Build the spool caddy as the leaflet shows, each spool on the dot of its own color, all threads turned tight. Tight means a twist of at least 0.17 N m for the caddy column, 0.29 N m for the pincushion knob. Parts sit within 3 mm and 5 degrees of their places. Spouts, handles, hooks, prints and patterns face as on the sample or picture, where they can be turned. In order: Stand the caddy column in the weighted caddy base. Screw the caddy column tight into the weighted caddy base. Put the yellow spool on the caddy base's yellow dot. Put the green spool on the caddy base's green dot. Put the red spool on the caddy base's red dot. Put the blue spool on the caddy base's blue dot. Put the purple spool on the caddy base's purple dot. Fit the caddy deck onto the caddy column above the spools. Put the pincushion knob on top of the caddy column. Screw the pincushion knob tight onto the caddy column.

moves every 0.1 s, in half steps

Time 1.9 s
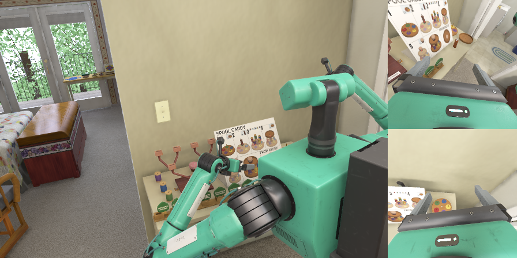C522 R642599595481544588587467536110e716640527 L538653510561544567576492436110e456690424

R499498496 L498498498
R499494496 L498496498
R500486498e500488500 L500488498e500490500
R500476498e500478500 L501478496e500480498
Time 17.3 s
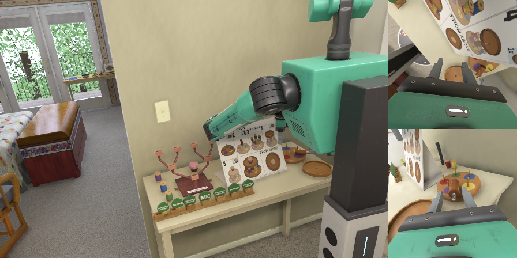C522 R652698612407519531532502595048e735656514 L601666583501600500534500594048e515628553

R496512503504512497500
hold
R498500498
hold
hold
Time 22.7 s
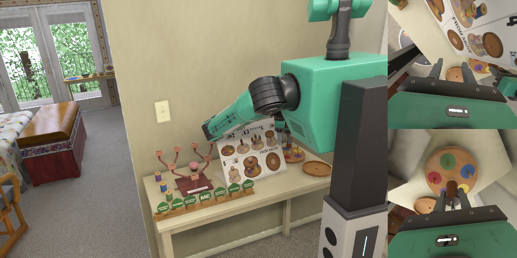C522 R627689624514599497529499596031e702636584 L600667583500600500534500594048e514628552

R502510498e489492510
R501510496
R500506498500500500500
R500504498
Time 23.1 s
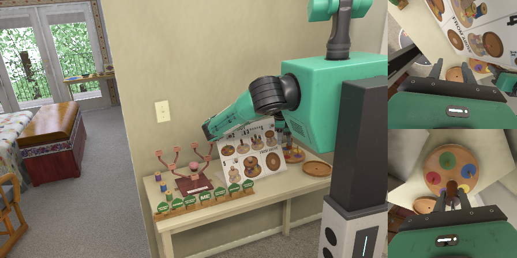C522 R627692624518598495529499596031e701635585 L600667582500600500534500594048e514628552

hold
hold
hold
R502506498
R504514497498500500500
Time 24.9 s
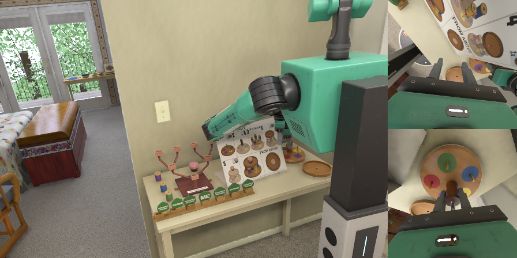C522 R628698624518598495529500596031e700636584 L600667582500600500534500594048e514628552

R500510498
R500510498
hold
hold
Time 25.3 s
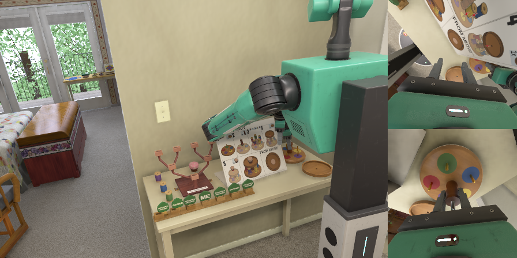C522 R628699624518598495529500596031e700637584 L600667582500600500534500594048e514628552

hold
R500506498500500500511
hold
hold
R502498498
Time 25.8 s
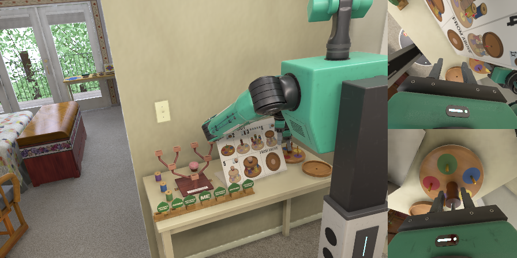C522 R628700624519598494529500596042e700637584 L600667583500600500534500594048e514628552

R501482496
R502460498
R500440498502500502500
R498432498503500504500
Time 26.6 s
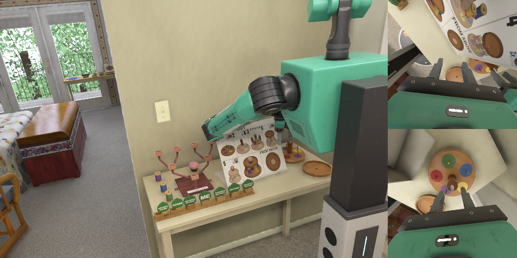C522 R628682624502600499529500596042e711633583 L600667583500600500534500594048e514628552

R533506489509500535500
R535510489511498535500
R535510489511498535500 L507498505
R535512489511500535500 L519496517
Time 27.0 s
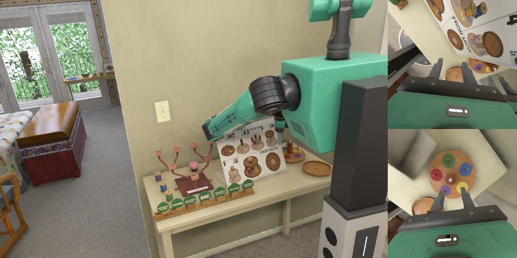C522 R636684622477597507528500596042e729634572 L601667583500600500534500594048e514628553

R533514489509500535500 L538494535
R533514489510500537500 L554494548500502500500
R531516489512498537500 L563492557
R531518489511498535500 L566492559
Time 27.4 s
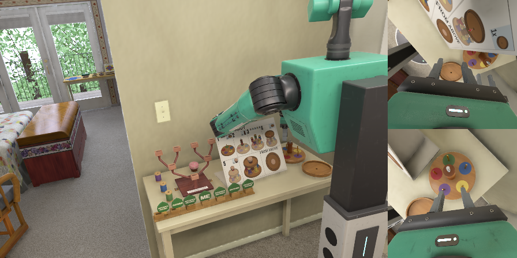C522 R643687620452587514528500596042e744633558 L611666593500600499535501594048e526627560

R529520490511500535500 L566492561502502500500
R525522490511500535500 L566492559
R523524490511500535500 L564494561
R521524491509500533500 L560500564
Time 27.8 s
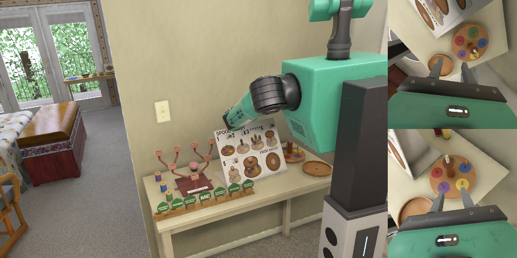C522 R648693618432571519527500596042e753631547 L625665606500600499536501593048e542623568

R517522493508500529500 L546514566502502500500
R511518494507500521500 L528532566
R506510497506500513500 L505550560
R502504498503500508500e497510490 L483562549
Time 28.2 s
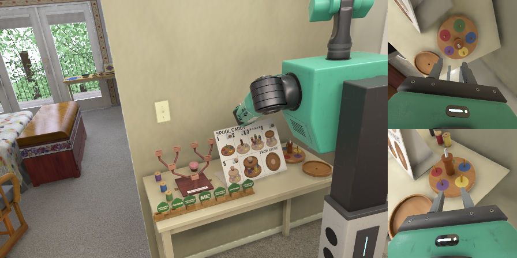C522 R652697617421558523528500596042e754633540 L633671620500600499537501593048e553620571

R497502496e496506499 L473562533502502500500
R497500496500500502500e498504500 L476554516
L484538504
L490526500
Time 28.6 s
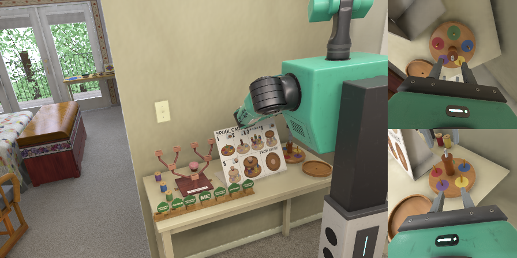C522 R652697617420556523528500596042e754634539 L628683625500600500537500593048e554623569

L495514497
L495510497
hold
hold
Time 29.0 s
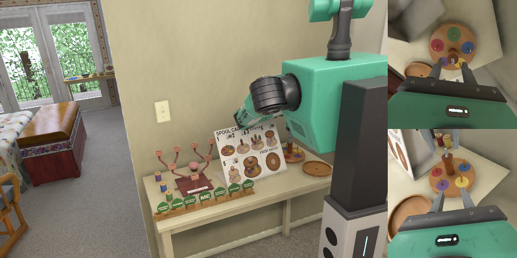C522 R652697617420556523528500596042e754634539 L628685625500600500537500593048e553624569

R500498498
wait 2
L500518498
L500538500
L500546498
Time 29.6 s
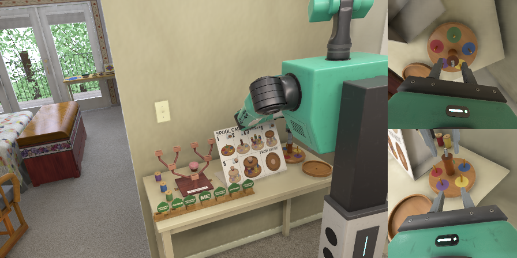C522 R652697617420556523528500596042e754634539 L628690625500600500537500593048e555625568

L500542498
L500534498
L498524498
L498514498
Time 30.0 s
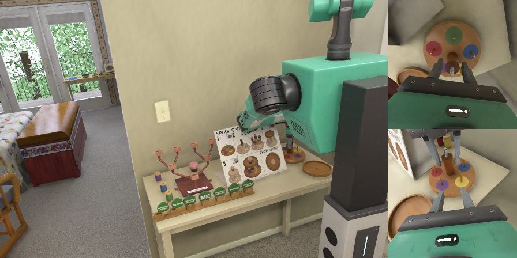C522 R652697617420556523528500596042e754634539 L628697625500600500537500593048e557627567

L498508498
L498502498
hold
hold
R490504500500500500460 L499498496500500500474
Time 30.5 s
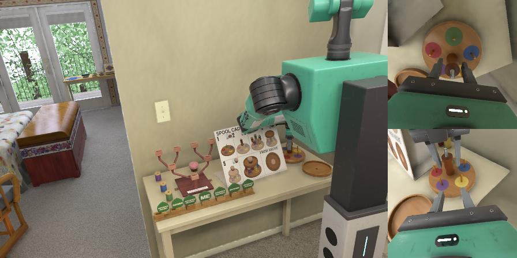C522 R652697617420556523528500596042e754634539 L628699625500600500537500593048e557628566

R482510501500500500460 L499498496500508500500
R478512501502500500460 L500498498500544500500
R478512501 L498498498500582500500
R480512503 L498498498500602500500
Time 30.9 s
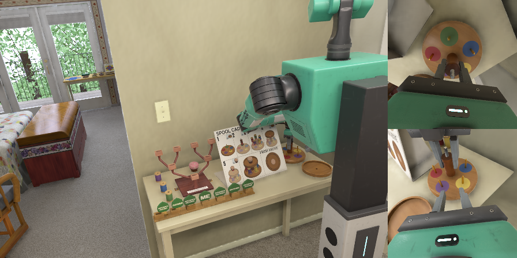C522 R648700618420556523528499596024e751637541 L628699625500600500564500577031e557626567

R480514503500500500476 L498498498500604500500
R484514502 L498498498502604500500
R488514500 L498498498502606500500
R494514499500500498500 L498498498502606502500
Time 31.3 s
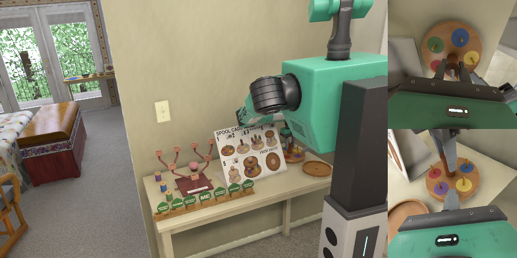C522 R645703619420555523528500596000e747640542 L628699625500600499599500511031e556622570

R498512498 L500498498502606500500
R498510498 L500498498502606500500
R498512498 L500498498502606500500
R499518496 L500498498500606500500
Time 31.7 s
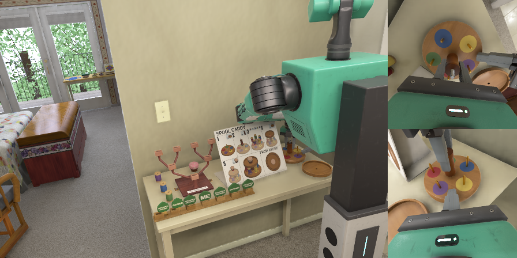C522 R644705619420555524528499596000e746641542 L628699625500600500579500439031e555618572

R501522496 L500500498500606502500
R501524494 L500500498500606502500
L500500498500606500500
L500500498500606500500
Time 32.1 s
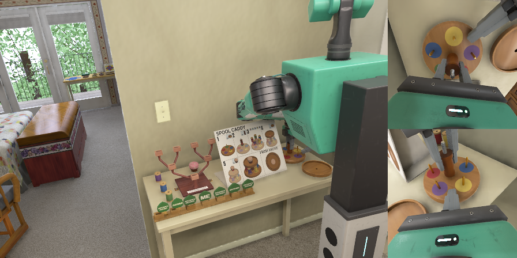C522 R644705620419554524528499596000e745642541 L627699625500600500514500401031e556614574

L500500498502606502500
L500500498502606502500
L499500496500606500500
L499500496500606500500
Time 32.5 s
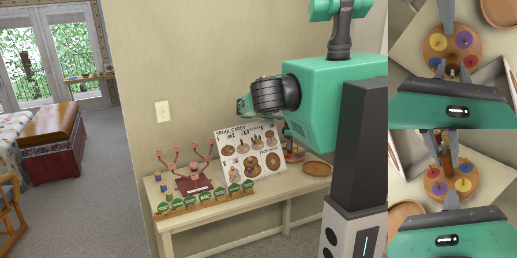C522 R644705620419554524528499596000e745642541 L627699625500600500441500420031e556611575

L499500496502606500500
L499500496502606500500
L499500496500606500500
L499500496500606502500
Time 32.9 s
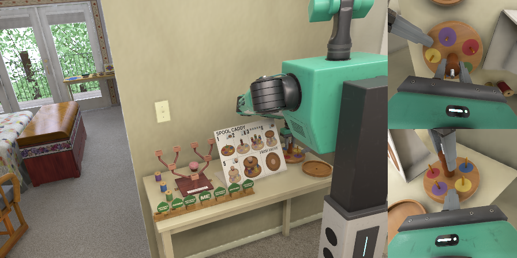C522 R644705620419554524528499596000e745642541 L628699625500600500401500484031e557609576

L499500496502606502500
L499500496500606500500
L499500496500598500500
L497500496500562500500
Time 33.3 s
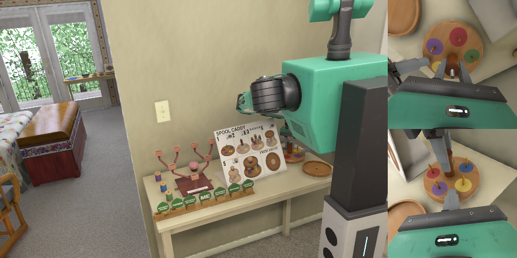C522 R644705620419554524528499596000e745642541 L628699625500600500417500556031e557607577

L497500496500524500500
hold
hold
L497500496500498500511
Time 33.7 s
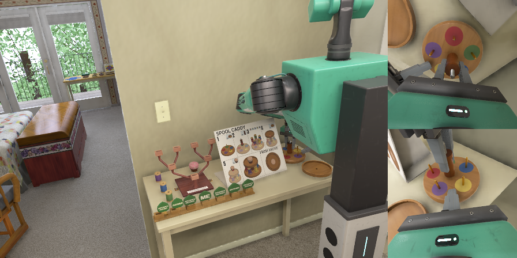C522 R644705620419554524528499596000e745642541 L628699625500600500424500565031e557607577

hold
hold
hold
L500498500500492500500
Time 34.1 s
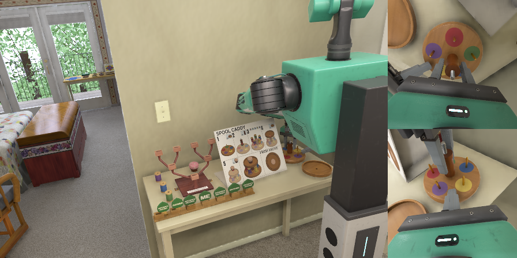C522 R644705620419554524528499596000e745642541 L628699625500600500424500564042e557607577

L500498500500456500500e501512496
L500498500500416500500
L498500500500394500500
L498500498500390500500
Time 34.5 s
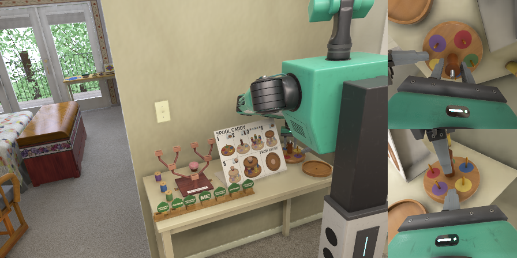C522 R644705620419554524528499596000e745642541 L628699625500600500402500519042e557609576

L498500498500392498500
L500498500500390498500
L500498500500390498500
L500498500500392500500
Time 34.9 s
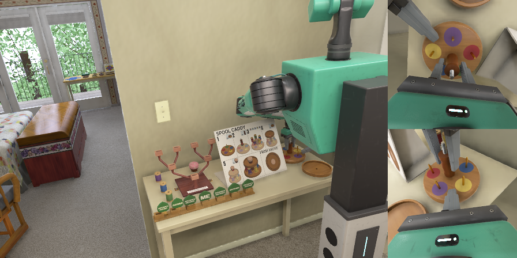C522 R644705620419554524528499596000e745642541 L628699625500600500418500442042e556611575

L498500498500392500500
L500500498500390498500
L500500500500390498500
L498500500500390500500
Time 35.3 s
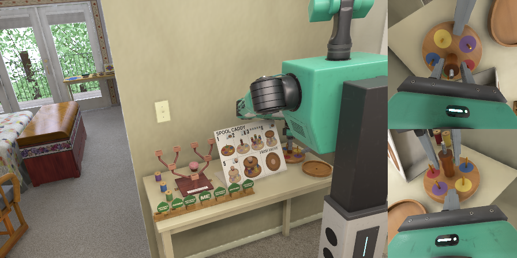C522 R644705620419554524528499596000e745642541 L628699625500600500484500401042e556613574

L500500500500390500500
L500500500500390500500
L498498500500392498500
L498498498500390498500e500522490
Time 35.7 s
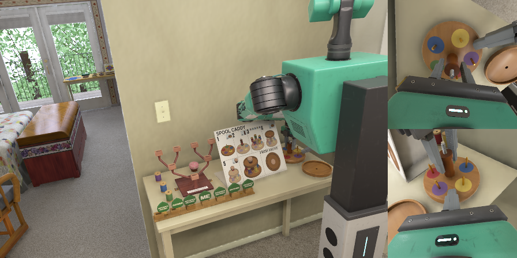C522 R644705620419554524528499596000e745642541 L628699625500600500560500420042e556616573

L498500498500390500500
L500500500500392500500
L500500500500392500500
L500500500500390500500
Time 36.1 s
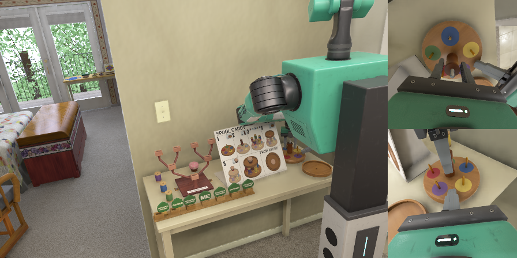C522 R644705620419554524528499596000e745642541 L628699625500600500599500487042e556620571

L498500500500390500500
L498500498500392500500
L500498498500392498500
L500498500500390498500
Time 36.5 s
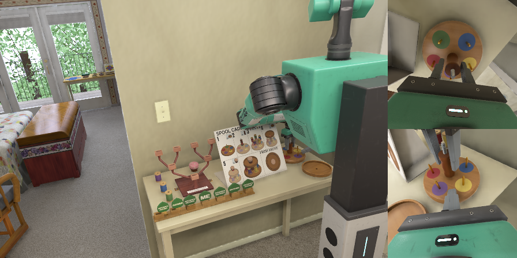C522 R644705620419554524528499596000e745642541 L628699625500600500578500562042e556624569

L498500500500390500500
L498500500500398500500
L500500498500434500500
hold
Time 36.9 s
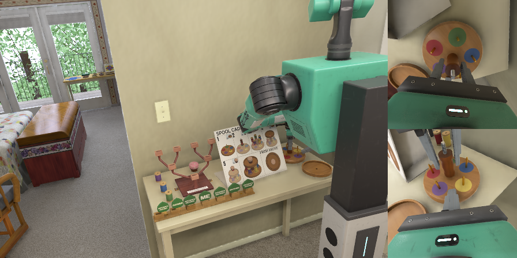C522 R644705620419554524528499596000e745642541 L627699625500600500525500597042e557628566

hold
hold
hold
L498500500500500500480
hold
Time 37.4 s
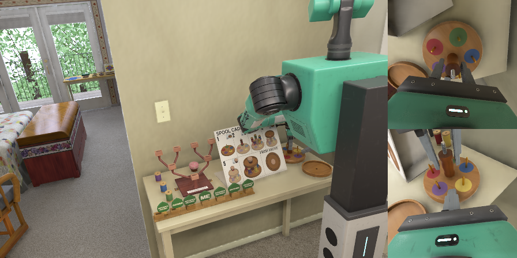C522 R644705620419554524528499596000e745642541 L628699625500600500521500598041e557628566

hold
hold
L500498498500508500500
L500498498500544500500
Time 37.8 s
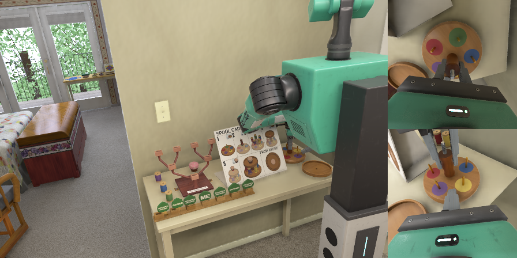C522 R644705620419554524528499596000e745642541 L627699625500600500522500597031e558627566

L500500498500584500500e499490506
L500500498500606500500
L500500498500610500500
L500500498500610500500
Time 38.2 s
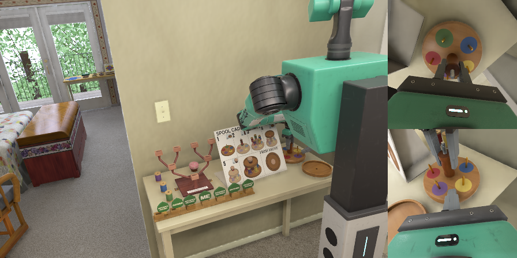C522 R644705620419554524528499596000e745642541 L628699625500600500580500560031e557624568

L500500498502608502500
L500500498502608502500
L499500496500610500500
L499500496500610500500
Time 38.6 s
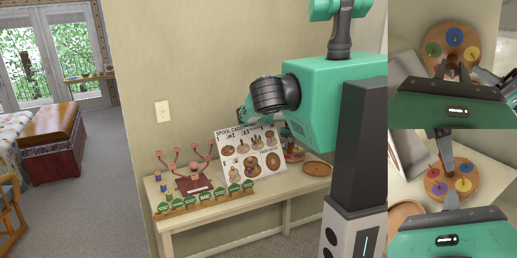C522 R644705620419554524528499596000e745642541 L628699625500600500599500485031e556620571

L499500496500608500500
L499500496500610500500
L499500496500610502500
L499500496500610502500
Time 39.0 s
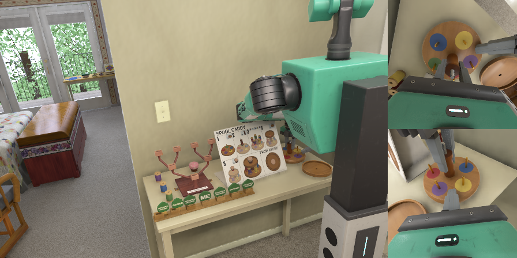C522 R644705620419554524528499596000e745642541 L628699625500600500558500419031e556616573

L499500496500610502500
L499500496500610502500
L499500496500610502500
L497500496502608502500
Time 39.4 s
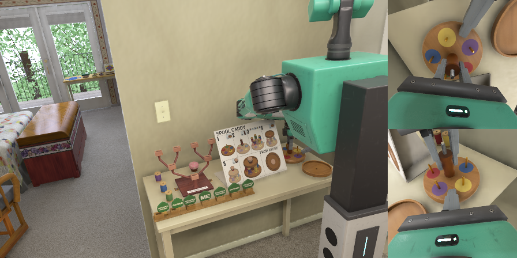C522 R644705620419554524528499596000e745642541 L628699625500600500482500402031e556613574

L500500498502608502500
L500500498500610500500
L499500496500610500500
L500500498500610500500
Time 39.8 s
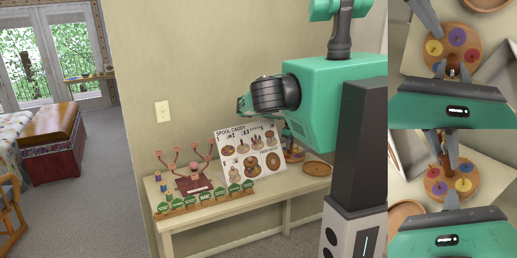C522 R644705620419554524528499596000e745642541 L628699625500600500417500444031e557610576

L500500498500610500500
L500500498502610500500
L500500498502610500500e500498500
L500500498500608500500
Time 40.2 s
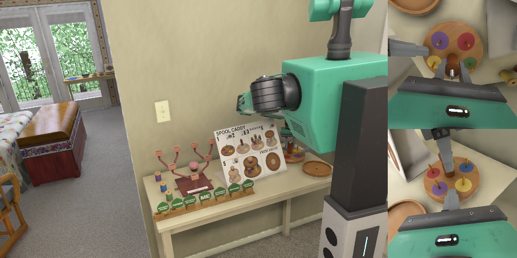C522 R644705620419554524528499596000e745642541 L628699625500600500402500521031e557608576

L499500496500602500500
L499500496500566500500
hold
L500500498500504500500
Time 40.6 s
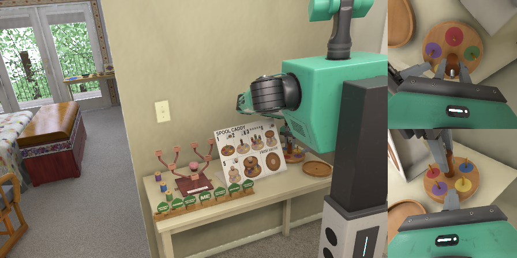C522 R644705620419554524528499596000e745642541 L628699625500600500423500564031e557607577

hold
hold
L500500498500498500511
hold
